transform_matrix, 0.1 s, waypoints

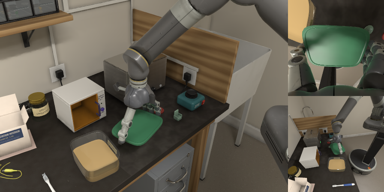R 304 548 103, 0 0 -100, 86 -51 0, 152, tips 0 -106 168, 30 103 170, 0 103 170, -30 103 170. Camera -493 524 753, 84 0 -55, 2 -100 2
matrix: 0.512 0.859 -0.002 0.304 0.859 -0.512 0.002 0.548 0.001 -0.003 -1.000 0.103; gripper: 0.152; thumb: 0.000 -0.106 0.168; index: 0.030 0.103 0.170; middle: 0.000 0.103 0.170; ring: -0.030 0.103 0.170

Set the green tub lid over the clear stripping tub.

matrix: 0.244 0.970 -0.004 0.276 0.970 -0.244 0.008 0.579 0.006 -0.006 -1.000 0.100; thumb: 0.000 -0.093 0.175; index: 0.030 0.097 0.173; middle: 0.000 0.096 0.174; ring: -0.030 0.097 0.173
